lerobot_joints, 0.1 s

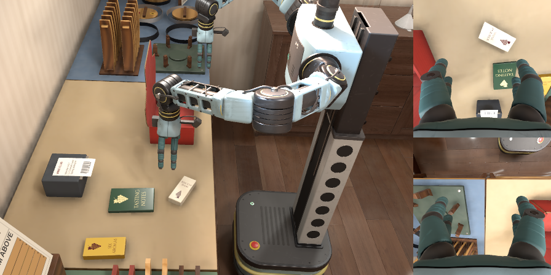R joints 117 66 -121 118 93 -83 -44, 419 -291 962, 0 -9 -100, -5 99 -9, 112, tips 19 -66 131, 19 66 131, -19 66 131, -19 -66 131. L joints 114 54 -123 96 103 -76 -54, 498 288 963, 0 0 -100, 0 100 0, 112, tips 19 66 131, 19 -67 131, -19 -66 131, -19 66 131. Torso joints 702. Base. Camera 395 1184 1803, -1 -75 -66, -100 -4 5
{"right_j1.pos": 116.6, "right_j2.pos": 65.8, "right_j3.pos": -121.5, "right_j4.pos": 118.0, "right_j5.pos": 92.6, "right_j6.pos": -82.7, "right_j7.pos": -43.8, "right_grip.pos": 100, "right_thumb_x.pos": 18.6, "right_thumb_y.pos": -65.9, "right_thumb_z.pos": 131.2, "right_index_x.pos": 18.6, "right_index_y.pos": 66.0, "right_index_z.pos": 131.2, "right_middle_x.pos": -18.6, "right_middle_y.pos": 65.6, "right_middle_z.pos": 131.3, "right_ring_x.pos": -18.6, "right_ring_y.pos": -66.3, "right_ring_z.pos": 130.9, "left_j1.pos": 114.0, "left_j2.pos": 54.2, "left_j3.pos": -122.5, "left_j4.pos": 96.1, "left_j5.pos": 102.8, "left_j6.pos": -76.0, "left_j7.pos": -53.8, "left_grip.pos": 100, "left_thumb_x.pos": 18.5, "left_thumb_y.pos": 66.3, "left_thumb_z.pos": 131.2, "left_index_x.pos": 18.6, "left_index_y.pos": -66.6, "left_index_z.pos": 131.3, "left_middle_x.pos": -18.6, "left_middle_y.pos": -66.4, "left_middle_z.pos": 131.2, "left_ring_x.pos": -18.6, "left_ring_y.pos": 66.2, "left_ring_z.pos": 131.2, "t1.pos": 702.0, "forward.pos": 0.0, "left.pos": 0.0, "turn_left.pos": 0.0}

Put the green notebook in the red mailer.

{"right_j1.pos": 116.7, "right_j2.pos": 66.4, "right_j3.pos": -121.6, "right_j4.pos": 118.2, "right_j5.pos": 92.4, "right_j6.pos": -82.7, "right_j7.pos": -44.1, "right_grip.pos": 100, "right_thumb_x.pos": 18.6, "right_thumb_y.pos": -65.8, "right_thumb_z.pos": 131.2, "right_index_x.pos": 18.6, "right_index_y.pos": 65.9, "right_index_z.pos": 131.2, "right_middle_x.pos": -18.6, "right_middle_y.pos": 65.2, "right_middle_z.pos": 131.2, "right_ring_x.pos": -18.6, "right_ring_y.pos": -66.2, "right_ring_z.pos": 131.0, "left_j1.pos": 114.2, "left_j2.pos": 54.1, "left_j3.pos": -122.5, "left_j4.pos": 96.6, "left_j5.pos": 102.7, "left_j6.pos": -76.2, "left_j7.pos": -53.3, "left_grip.pos": 100, "left_thumb_x.pos": 18.5, "left_thumb_y.pos": 66.2, "left_thumb_z.pos": 131.3, "left_index_x.pos": 18.6, "left_index_y.pos": -66.5, "left_index_z.pos": 131.4, "left_middle_x.pos": -18.6, "left_middle_y.pos": -65.4, "left_middle_z.pos": 131.3, "left_ring_x.pos": -18.6, "left_ring_y.pos": 65.3, "left_ring_z.pos": 131.3, "t1.pos": 702.0, "forward.pos": 36.3, "left.pos": 39.0, "turn_left.pos": -2.2}
